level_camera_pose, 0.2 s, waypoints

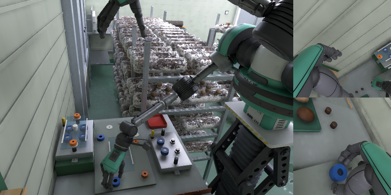R -86 694 536, 0 100 -1, -53 -1 -85, 47, tips 15 16 124, 24 78 125, 6 78 125, -10 40 66, -21 39 60. L -58 115 577, 0 100 0, 98 0 22, 96, tips 15 12 123, 21 -106 124, 4 -106 125, -13 -107 122, -28 -104 102. Base. Camera 720, 3 48 87, 100 -6 0
R479673384500600499447499415047t500500500i500500500m500500500r500500500l500500500 L485529394500600500598500522096t500500500i500500500m500500500r500500500l500500500 B500500500

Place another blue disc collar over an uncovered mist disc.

R479673384500600499447499415038t500505500i500496500m500495500
